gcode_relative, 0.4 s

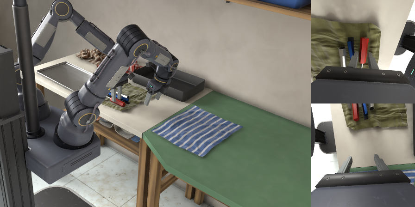R 440 -243 97, 0 32 -95, 100 0 0, 68. L 423 -35 32, 0 -1 -100, -100 0 0, 29. Base. Camera -753 -1172 919, 70 53 -49, 63 -77 7

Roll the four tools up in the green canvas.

T1 G91 G1 X-19.1 Y40.2 Z-12.9 A-6.1 B0.0 C0.9 S43.8
T2 G91 G1 X-7.2 Y28.0 Z15.3 A0.0 B0.0 C-0.5 S25.7
